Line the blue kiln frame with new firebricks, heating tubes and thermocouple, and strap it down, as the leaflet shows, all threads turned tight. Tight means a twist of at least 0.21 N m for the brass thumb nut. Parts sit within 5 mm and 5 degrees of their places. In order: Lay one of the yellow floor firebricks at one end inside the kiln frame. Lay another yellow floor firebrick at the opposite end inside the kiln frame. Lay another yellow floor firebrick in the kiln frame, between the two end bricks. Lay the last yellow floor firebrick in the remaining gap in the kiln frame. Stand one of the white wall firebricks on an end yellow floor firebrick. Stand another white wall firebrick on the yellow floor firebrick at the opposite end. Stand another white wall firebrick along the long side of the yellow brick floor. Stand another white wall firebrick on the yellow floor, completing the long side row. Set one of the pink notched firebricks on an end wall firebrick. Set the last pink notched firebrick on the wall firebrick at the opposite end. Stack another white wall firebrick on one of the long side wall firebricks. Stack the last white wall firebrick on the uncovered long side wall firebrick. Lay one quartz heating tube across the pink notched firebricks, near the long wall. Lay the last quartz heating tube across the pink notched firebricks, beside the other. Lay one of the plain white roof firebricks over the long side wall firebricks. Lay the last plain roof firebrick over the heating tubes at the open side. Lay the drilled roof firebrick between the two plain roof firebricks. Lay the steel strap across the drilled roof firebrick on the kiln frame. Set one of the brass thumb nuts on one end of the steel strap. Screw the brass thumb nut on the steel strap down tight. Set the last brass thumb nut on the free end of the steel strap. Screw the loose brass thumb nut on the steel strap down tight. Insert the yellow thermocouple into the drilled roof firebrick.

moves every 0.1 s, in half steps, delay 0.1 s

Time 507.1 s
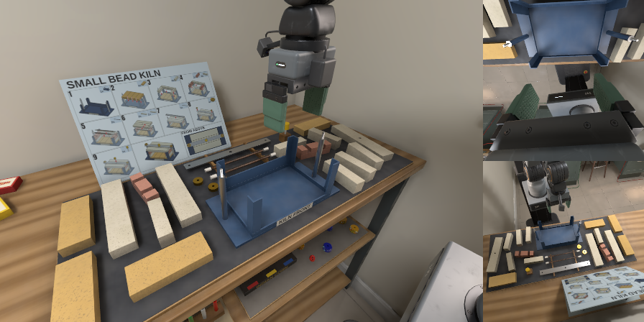C535 R523541342501600500577500564094e582469284

hold
B501500506
B503500521
B505500540
R498500499 B506500553
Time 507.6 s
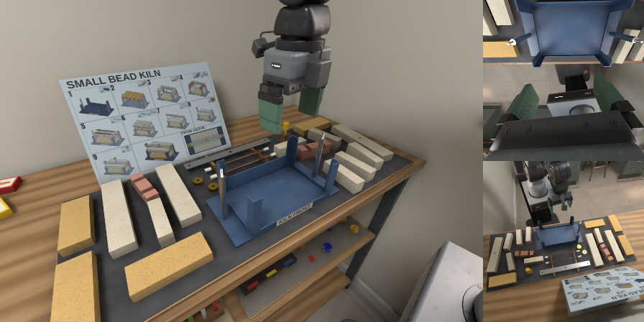C535 R518541338500600500573500568094e580469284

B506500557
R498500499 B506500553
B505500540
R500500500 B503500520
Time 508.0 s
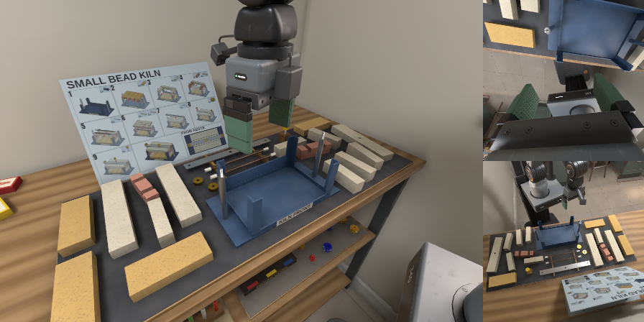C535 R505541326501600500562500578094e574469282

B502500497
R503500502 B505500477
R502500504 B510500460
B515499447
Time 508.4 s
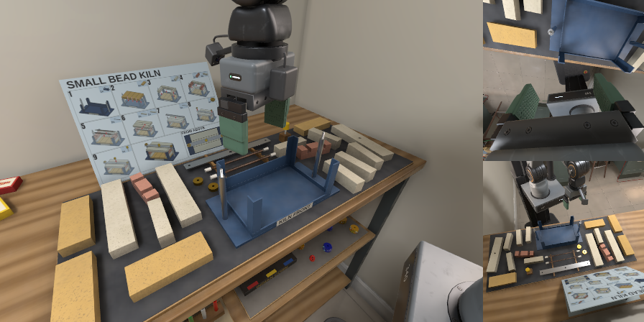C535 R507541332501600500566499575094e574469285

B518499438
R501500503 B519499434
B519499435
B517499440
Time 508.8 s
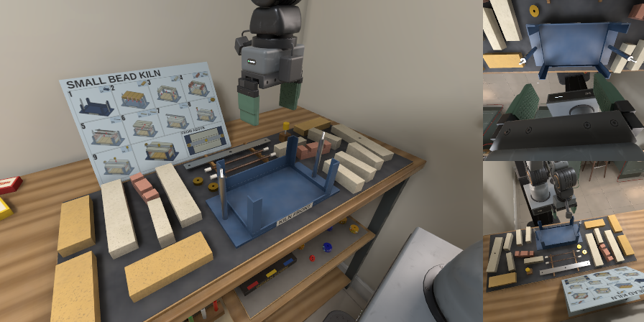C535 R516541354501600500579500561094e572469295

B514499451
B510500467
R499498497 B505500485
R498500496
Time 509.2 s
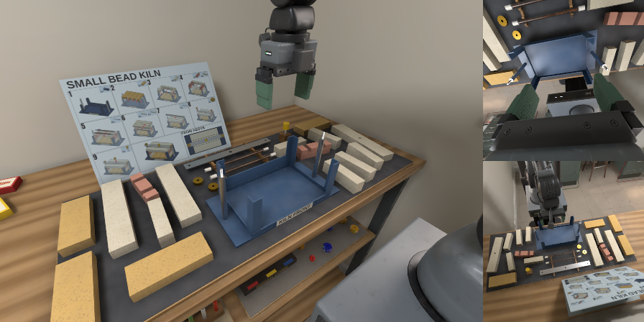C535 R523541366500600500585500552094e572469301

hold
R500500500
hold
hold
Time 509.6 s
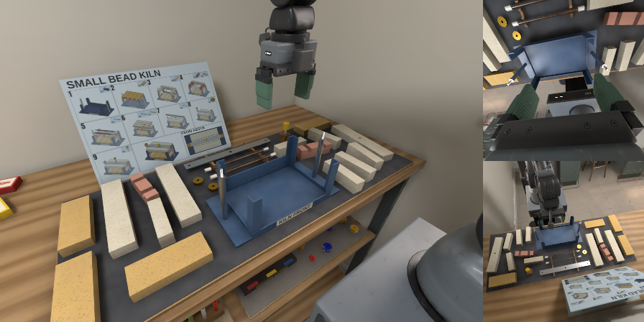C535 R523541366501600500585500552094e572469301

R508492514500492500475
R517486531500484500500
R531498558500470500500
R543516581500456500500
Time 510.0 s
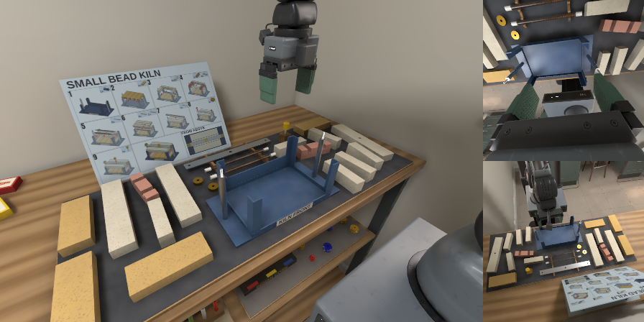C535 R526540372500600500578500563092e572470304

R550530592500450500500
R553536596500450500500
R553542596503450499500
R551546595503448499500
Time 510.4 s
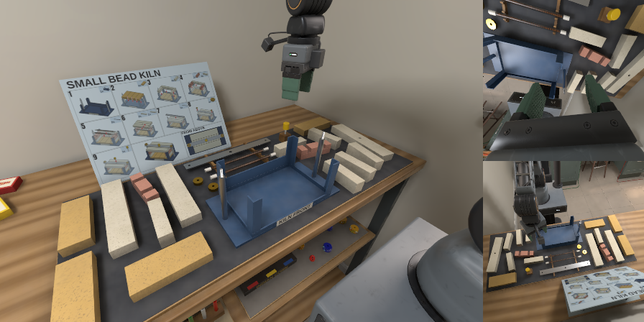C535 R538547393500600499549500587069e569475318

R550548592501448498500
R550550592500450500500
R550552592500452500500
R550554592503452499500
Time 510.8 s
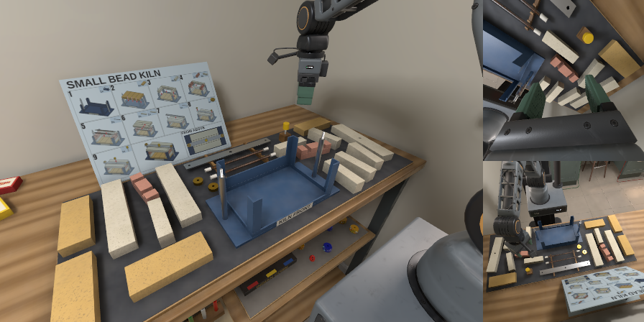C535 R549558413500600499513501599069e570484335

R549558591503450499500
R548558588502452501500
R548560588500452500500
R546564587501452498500
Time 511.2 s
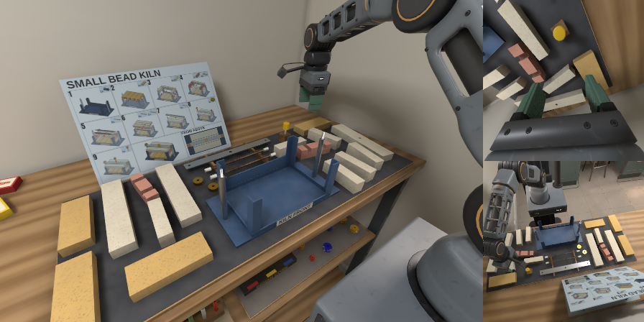C535 R560570432500600499477501597069e572501351

R542570583503456499500
R539568572502462501500
R527558548502472501500
R514544527501486498500
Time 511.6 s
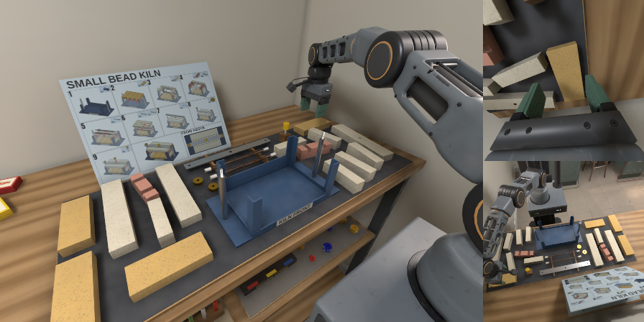C535 R568584447500600499450501587069e575525363

R503522511501494498500
R500508504
hold
hold
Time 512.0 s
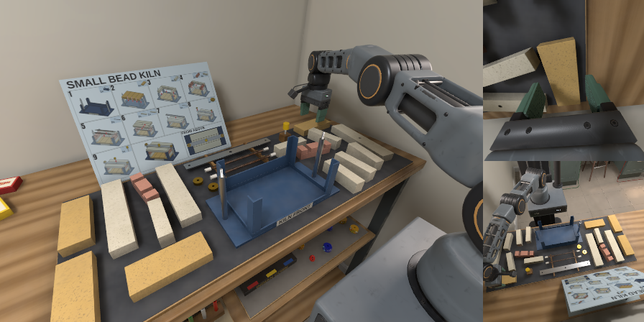C535 R569587448501600499448501585069e575531365

hold
hold
R501512498
R503528499502502501500
R503534499
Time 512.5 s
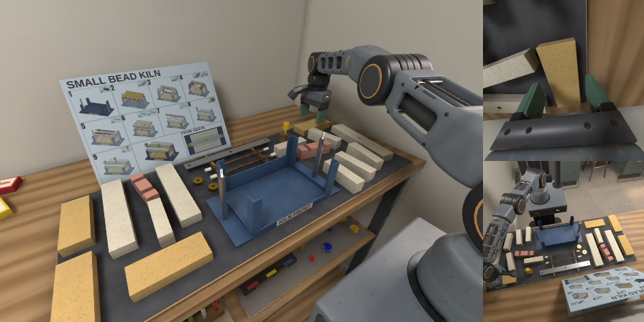C535 R569590448501600500448500586069e575530364

R500532500
R500526500
R500516500500500500473
R500506500
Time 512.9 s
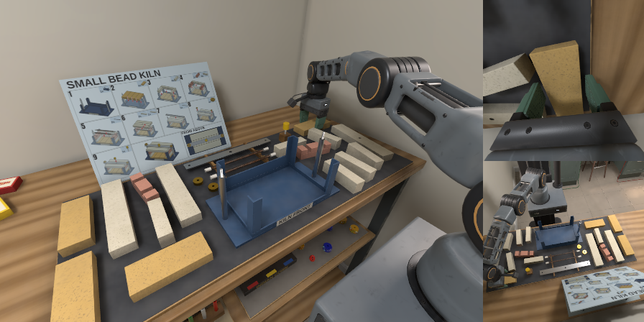C535 R569596448501600500449500586069e575532365

hold
hold
hold
hold
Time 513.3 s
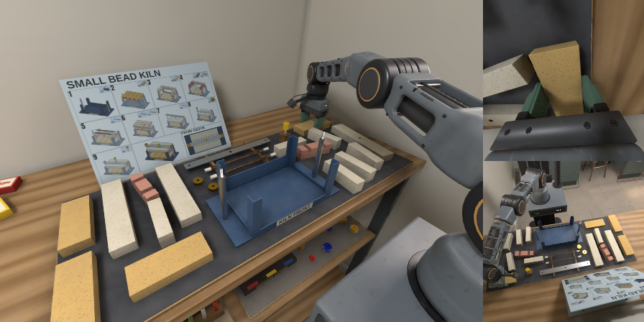C535 R569596448501600500449500586056e575532365

R500496500
R500478500
R499452497
R495420488500506500500
R491396476500512500500
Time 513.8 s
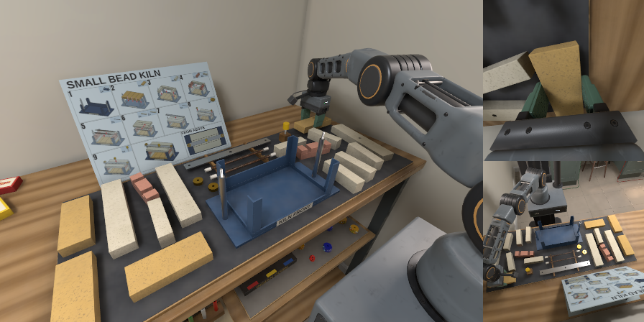C535 R569589448500600500449500586056e575526363

R483390458500522500500
R474400441501530498500
R466414424501538498500
R463428413501546498500
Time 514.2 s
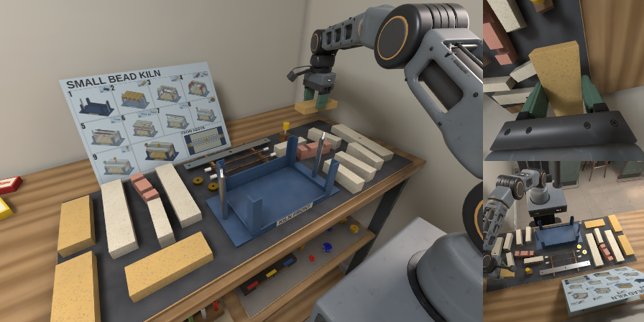C535 R564567438501600501466499594056e573501352

R461442405501550498500
R458454401501552498500
R456466398501554498500
R455476395501554498500
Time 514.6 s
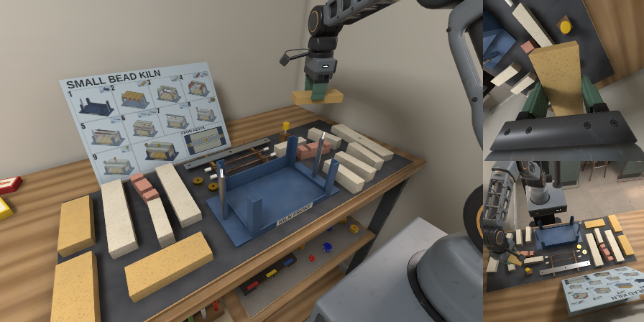C535 R555555417503600502503497600056e571483333

R453484394501556498500
R455490395503556499500
R455500395503556499500
R455508395503556499500
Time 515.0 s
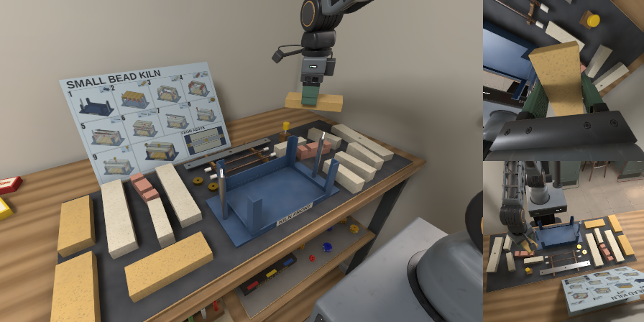C535 R546552394505600504544495590056e571473315

R454520397503554499500
R455530399504552500500
R460548407504550500500
R465566421502542501500
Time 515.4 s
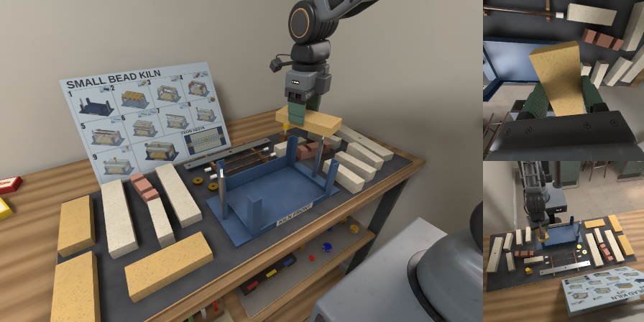C535 R536557372507600505575491565056e572470304

R477584452500526500500
R491592481500512500500
R498576496
R498552499
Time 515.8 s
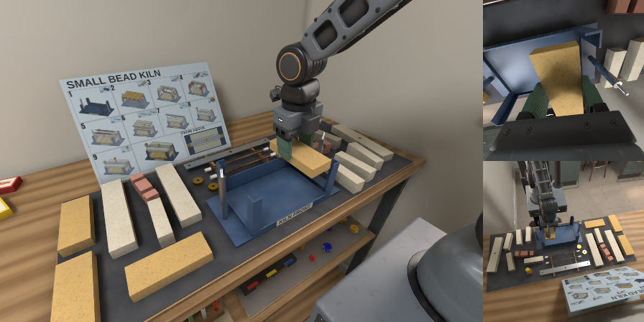C535 R532575363508600504585491551056e567472309

R498526499
hold
hold
hold
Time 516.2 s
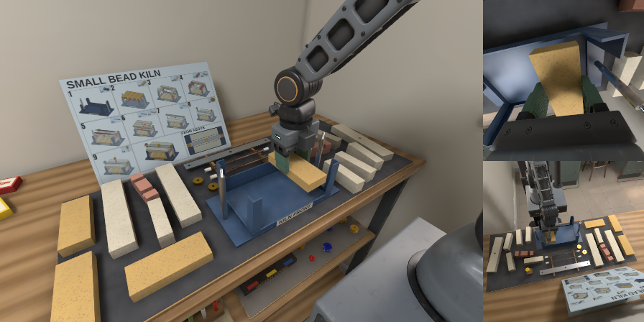C535 R532580363508600504585491551056e565473310

hold
R503510502
R505524503
R503534506
R502536508
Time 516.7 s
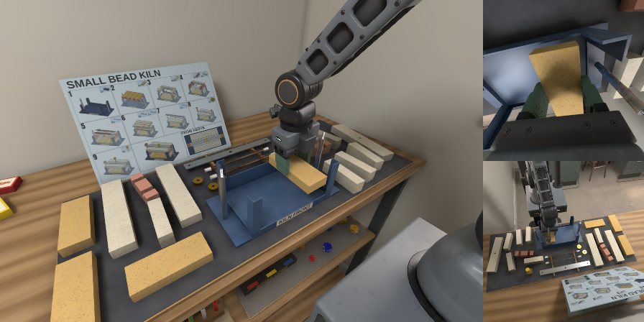C535 R533584363508600504585491551056e564474313

R503530506
R502524504
R502522501
R503520502
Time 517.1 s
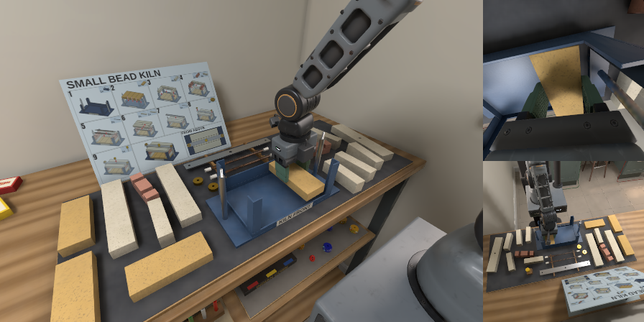C535 R533590364508600504585491551056e561477317

R511512504
R518506508
R519502511
R517500510
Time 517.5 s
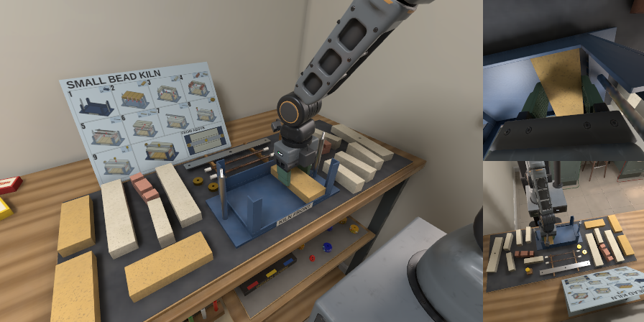C535 R536593366508600504585491551056e562477319

R512500507499500497500
R507502504
R502502501500500500500
hold
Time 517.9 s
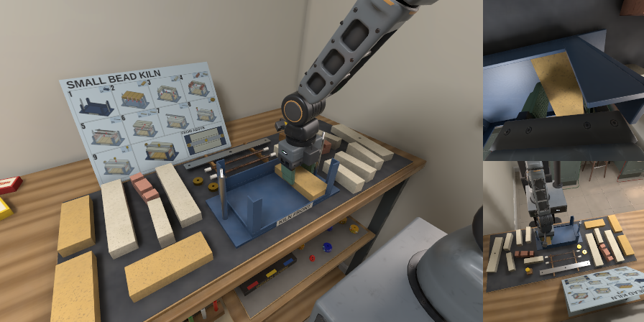C535 R538593367508600504585491552056e562477320

hold
R500500500
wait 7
R500500500500500500511
hold
hold
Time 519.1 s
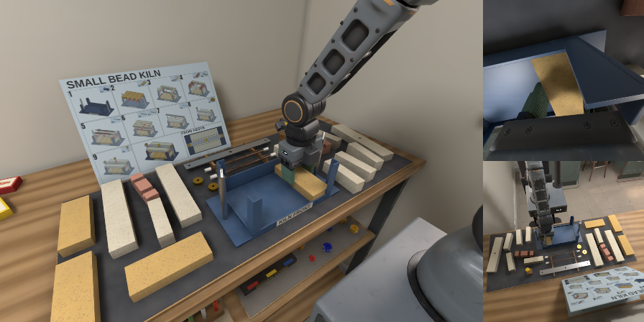C535 R538593367508600504585491552056e562477320

hold
hold
hold
R500494500
R502476501
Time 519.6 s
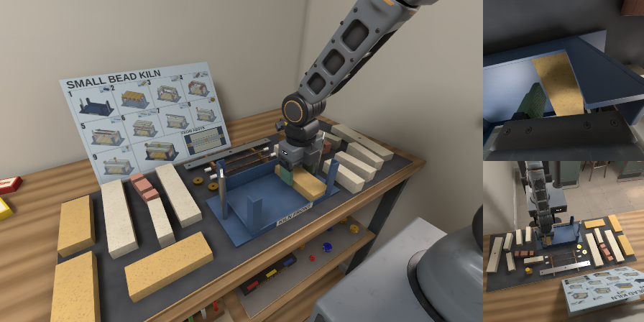C535 R538593367508600504585491552067e562477319

R500450500
R491420495
R479398485
R457400470
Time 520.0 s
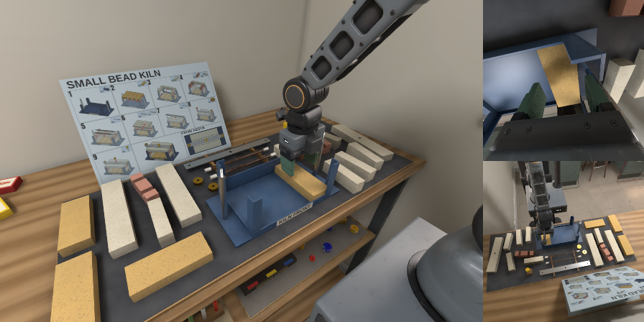C535 R536580366508600504585491552067e568472310

R436412455499500502500
R418432443
R408450432499500502500
R401468428496500502500
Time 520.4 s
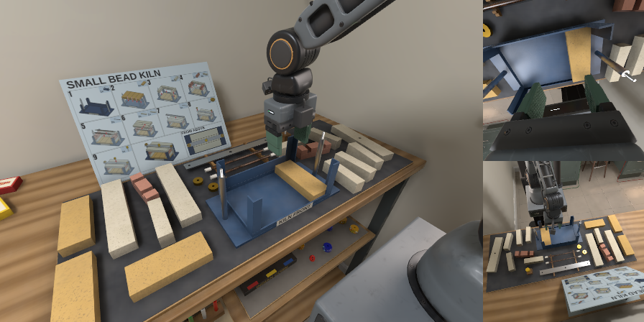C535 R522562356507600504585491552067e569470301

R396480428
R396492428498500503500
R396500425498500503500
R396506425
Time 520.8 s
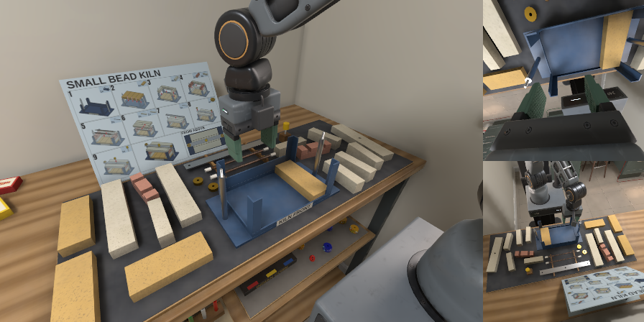C535 R500558340506600503585493552067e561472300

R396512425498500503500
R397516426
R397520426498500503500
R397526426498500503500
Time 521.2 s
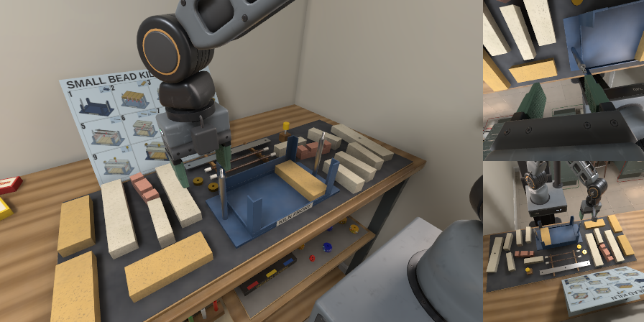C535 R478560324505600503585495552067e547477298

R397532426498500503500
R401536428498500503500
R401542428498500503500
R403548429498500503500
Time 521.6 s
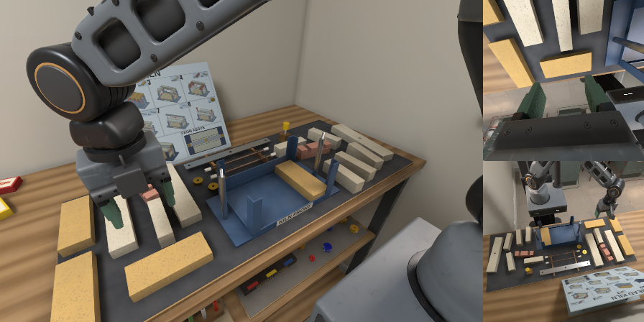C535 R456567309503600501585497552067e530488295

R407556434498500503500
R415566439498500503500
R429570447
R453564466
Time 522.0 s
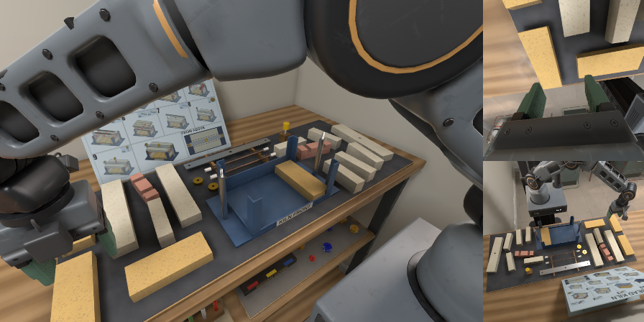C535 R437579295502600500585498552067e515506290

R477548484
R491526495
hold
R500502500499500502500
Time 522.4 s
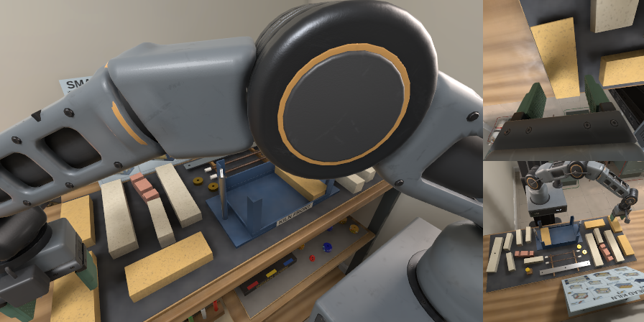C535 R432587292501600500586499552067e512511289

hold
hold
R500516504
R498530508
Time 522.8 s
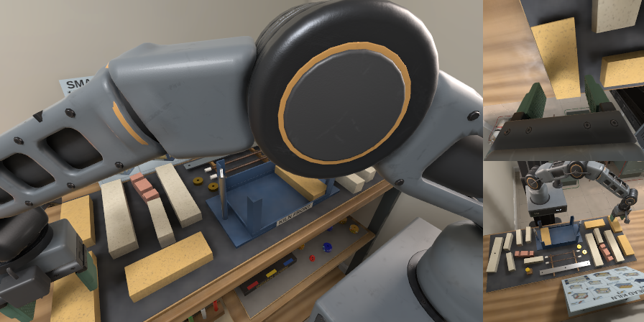C535 R432587292500600500586500552067e512511289

R499536506
R499534502
R502526501
R500516500499500502475
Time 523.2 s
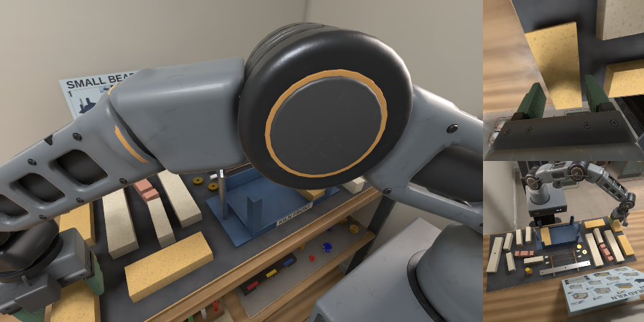C535 R432595293501600500586499552067e511515290

hold
hold
hold
hold
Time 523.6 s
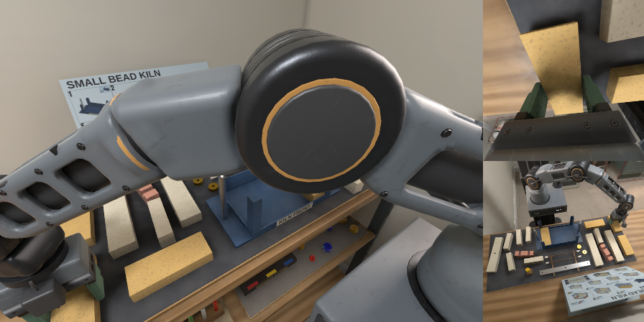C535 R432596293500600499586500552057e511515290

hold
R500496500
R502480501
R505458503
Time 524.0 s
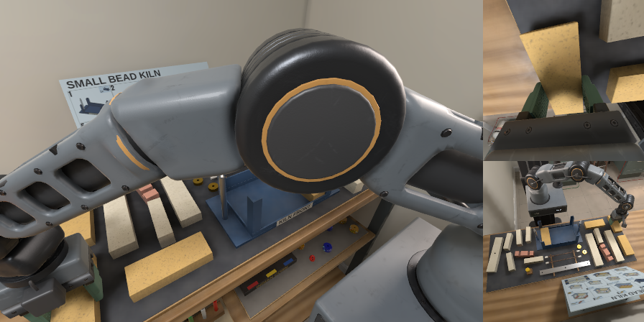C535 R432594293500600499585500552056e511514290

R520432514
R536416526
R553412536
R567418544499500502500
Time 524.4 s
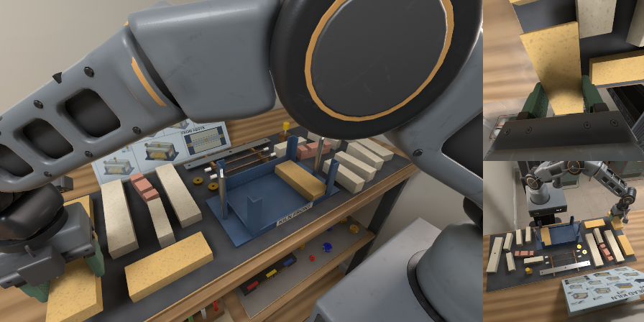C535 R439578298499600499585501552056e519500292

R576426549
R581432552
R583438556499500502500
R585444557
